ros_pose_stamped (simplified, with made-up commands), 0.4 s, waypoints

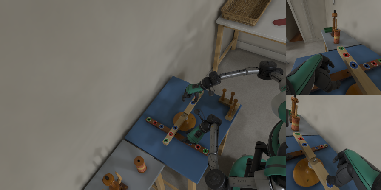R 595 -143 137, 13 23 -97, 94 29 19, 28, tips 15 17 124, 15 76 125, 6 44 74, -10 40 66, -22 40 59. L 553 57 58, 57 -11 -81, -18 -98 0, 28, tips 15 -17 124, 15 -77 126, 6 -43 74, -10 -40 66, -22 -39 60. Base. Camera 314 674 1401, 36 -48 -80, -89 -43 -15
right_pose: {position: {x: 0.5946, y: -0.1432, z: 0.1367}, orientation: {x: -0.580, y: -0.804, z: -0.130, w: 0.014}}
right_gripper: {position: 0.0278}
right_thumb: {thumb_x: 0.0147, thumb_y: 0.0173, thumb_z: 0.1245}
right_index: {index_x: 0.0148, index_y: 0.0765, index_z: 0.1254}
right_middle: {middle_x: 0.0064, middle_y: 0.0436, middle_z: 0.0741}
right_ring: {ring_x: -0.0097, ring_y: 0.0403, ring_z: 0.0657}
right_little: {little_x: -0.0219, little_y: 0.0399, little_z: 0.0586}
left_pose: {position: {x: 0.5526, y: 0.0567, z: 0.0576}, orientation: {x: 0.948, y: -0.088, z: 0.305, w: 0.029}}
left_gripper: {position: 0.0283}
left_thumb: {thumb_x: 0.0149, thumb_y: -0.0168, thumb_z: 0.1244}
left_index: {index_x: 0.0153, index_y: -0.0769, index_z: 0.1257}
left_middle: {middle_x: 0.0064, middle_y: -0.0433, middle_z: 0.0742}
left_ring: {ring_x: -0.0100, ring_y: -0.0401, ring_z: 0.0662}
left_little: {little_x: -0.0216, little_y: -0.0392, little_z: 0.0596}
base: {forward: 0.0000, left: 0.0000, turn_left: 0.000}

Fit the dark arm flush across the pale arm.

right_pose: {position: {x: 0.5965, y: -0.2200, z: 0.1664}, orientation: {x: -0.403, y: -0.907, z: -0.074, w: -0.096}}
right_gripper: {position: 0.0277}
right_thumb: {thumb_x: 0.0148, thumb_y: 0.0166, thumb_z: 0.1245}
right_index: {index_x: 0.0147, index_y: 0.0758, index_z: 0.1253}
right_middle: {middle_x: 0.0062, middle_y: 0.0439, middle_z: 0.0738}
right_ring: {ring_x: -0.0097, ring_y: 0.0404, ring_z: 0.0657}
right_little: {little_x: -0.0216, little_y: 0.0397, little_z: 0.0591}
left_pose: {position: {x: 0.5570, y: 0.0560, z: 0.0520}, orientation: {x: 0.948, y: -0.089, z: 0.305, w: 0.028}}
left_gripper: {position: 0.0280}
left_thumb: {thumb_x: 0.0145, thumb_y: -0.0166, thumb_z: 0.1245}
left_index: {index_x: 0.0149, index_y: -0.0768, index_z: 0.1253}
left_middle: {middle_x: 0.0063, middle_y: -0.0431, middle_z: 0.0745}
left_ring: {ring_x: -0.0101, ring_y: -0.0400, ring_z: 0.0667}
left_little: {little_x: -0.0209, little_y: -0.0392, little_z: 0.0602}
